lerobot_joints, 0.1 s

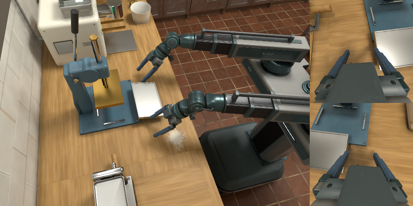R joints 19 61 61 21 -54 -28, 701 -316 55, 65 9 -75, 6 -100 -7, 78. L joints -18 61 64 -8 -50 18, 705 -16 54, 65 -10 -76, -7 -99 7, 78. Torso joints 645. Camera 827 408 927, -15 -52 -84, -97 24 2
{"right_j1.pos": 18.6, "right_j2.pos": 61.5, "right_j3.pos": 60.6, "right_j4.pos": 21.3, "right_j5.pos": -53.8, "right_j6.pos": -27.7, "right_grip.pos": 97, "left_j1.pos": -17.9, "left_j2.pos": 60.9, "left_j3.pos": 64.5, "left_j4.pos": -7.8, "left_j5.pos": -49.8, "left_j6.pos": 17.9, "left_grip.pos": 97, "t1.pos": 645.5}

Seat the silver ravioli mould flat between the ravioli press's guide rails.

{"right_j1.pos": 18.7, "right_j2.pos": 80.7, "right_j3.pos": 79.8, "right_j4.pos": 23.0, "right_j5.pos": -54.4, "right_j6.pos": -28.6, "right_grip.pos": 100, "left_j1.pos": -18.3, "left_j2.pos": 80.7, "left_j3.pos": 84.4, "left_j4.pos": -6.3, "left_j5.pos": -49.1, "left_j6.pos": 17.4, "left_grip.pos": 100, "t1.pos": 645.6}
